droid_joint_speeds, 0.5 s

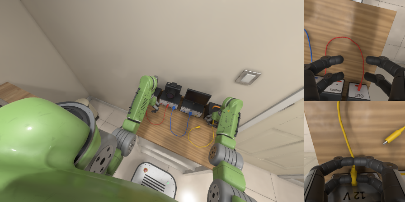R joints 5 20 33 48 136 125 43, 593 -247 28, 0 0 -100, 3 100 0, 0, tips 19 -5 129, 18 5 129, -18 9 128, -18 -11 128. L joints 3 -28 87 54 118 151 35, 456 216 131, 0 0 -100, -17 98 0, 40, tips 19 28 131, 18 -28 131, -18 -28 131, -18 28 131. Torso joints 747. Base. Camera 95 30 747, 56 26 -79, 42 -91 0

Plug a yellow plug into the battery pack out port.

[0.00, -0.05, 0.04, 0.03, -0.02, 0.03, -0.02, 1.00, 0.000, 0.000, 0.000, 0.000, 0.000, 0.000, 0.000, 0.000, 0.000, 0.000, 0.000, 0.000, 0.00, -0.01, 0.00, 0.00, 0.00, 0.00, 0.00, 0.68, 0.000, 0.000, 0.000, 0.000, 0.000, 0.000, 0.000, 0.000, 0.000, 0.000, 0.000, 0.000, 0.000, 0.001, 0.000, 0.001]
